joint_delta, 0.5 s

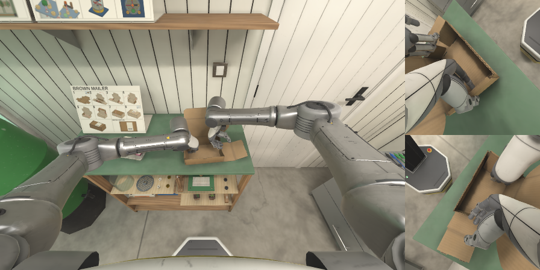R joints 71 34 -82 94 76 -83 -15, 604 -121 102, -2 -69 -73, -2 73 -69, 38, tips 14 25 134, 26 82 136, 7 76 135, -12 83 133. L joints 52 36 -73 103 50 -69 -14, 598 95 36, 19 44 -88, -10 90 43, 8, tips 16 -35 132, 17 -70 134, 7 -49 68, -11 -46 60. Torso joints 857. Base. Head 0 48. Camera 136 1 694, 67 0 -75, 0 -100 0

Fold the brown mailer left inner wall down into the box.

R469528551542456555676497t500500500i499494499m500500500r501494499 L505493493494497486505492t502469486i507537481m500500500r500500500 B500500500
